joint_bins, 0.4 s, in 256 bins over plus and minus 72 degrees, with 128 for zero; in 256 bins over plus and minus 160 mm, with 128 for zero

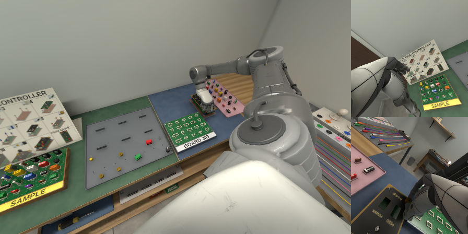R joints 51 80 -80 69 -73 97 7, 439 -559 59, 0 0 -100, -98 19 0, 5, tips 17 37 122, 19 66 123, 7 49 68, -11 47 60. L joints 52 73 -16 126 73 -100 54, 579 344 417, 0 0 -100, -100 0 0, 104, tips 9 10 133, 25 -112 135, 6 -113 135, -11 -113 131. Torso joints 823. Base. Head -39 48. Camera 116 -50 639, 51 -42 -75, -63 -77 0

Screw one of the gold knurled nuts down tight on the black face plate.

109 124 162 125 117 140 135 1 128 128 128 128 128 128 128 128 128 128 128 128 128 128 128 128 128 128 128 255 128 128 128 128 128 128 128 128 128 128 128 128 127 128 128 128 128 128
